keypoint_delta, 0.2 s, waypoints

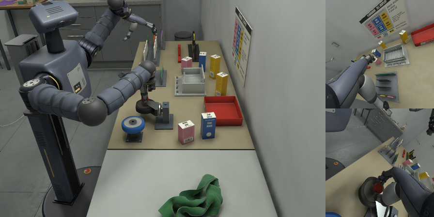R -107 685 1132, 0 100 0, -11 0 99, 26, tips 15 26 124, 24 67 125, 6 67 125, -10 42 56, -22 41 51. L -129 500 1405, 0 100 0, -91 0 -42, 96, tips 15 36 106, 21 -129 107, 4 -130 108, -13 -131 104, -31 -125 83. Base. Camera 801, -2 55 84, 100 3 0

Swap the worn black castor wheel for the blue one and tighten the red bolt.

R500500501512500518488500479t501519495i498490497m500492497r500500500l501499501 L500500500t500501500i500500500m500500500r500500500l500500501 B500500500
